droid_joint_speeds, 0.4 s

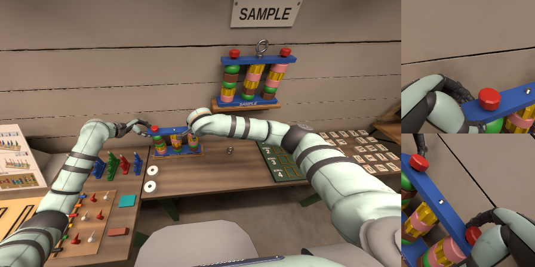R joints 65 32 -63 104 58 -97 100, 506 -9 192, 14 2 -99, 97 18 14, 74, tips 13 -2 105, 18 80 106, 7 88 105. L joints 26 33 -8 96 81 -73 54, 537 185 179, 0 -70 -71, -100 0 0, 31, tips 13 -16 104, 18 -60 105, 4 -61 104. Torso joints 353. Base. Head -6 46. Camera 90 -6 633, 67 -7 -74, -10 -99 0

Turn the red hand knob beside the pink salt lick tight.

[-0.07, 0.23, 0.01, 0.22, 0.02, 0.04, 0.00, 0.13, 0.000, 0.000, 0.000, -0.004, 0.000, 0.000, -0.004, -0.012, 0.001, -0.01, 0.00, 0.00, 0.01, 0.01, 0.00, 0.00, 0.80, 0.000, -0.007, -0.002, 0.000, 0.000, 0.000, 0.000, 0.000, 0.000, 0.000, 0.000, 0.000, 0.000, 0.00, 0.00]
